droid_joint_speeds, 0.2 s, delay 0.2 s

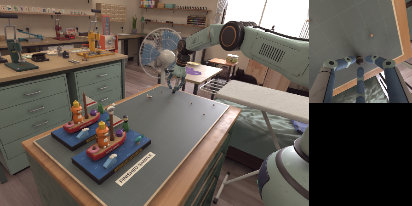R joints 30 69 39 9 61 22, 637 -351 43, 16 2 -99, 56 -83 7, 28, tips 0 -22 146, 19 11 146, -19 11 146. Torso joints 313. Base. Camera 146 551 433, 51 -74 -44, -80 -60 6

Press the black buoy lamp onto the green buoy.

[0.00, 0.04, -0.04, 0.00, 0.00, 0.00, 0.89, 0.000, 0.012, 0.000, -0.011, -0.006, 0.000, 0.009, -0.005, 0.000, 0.000, 0.000, 0.000, 0.00]
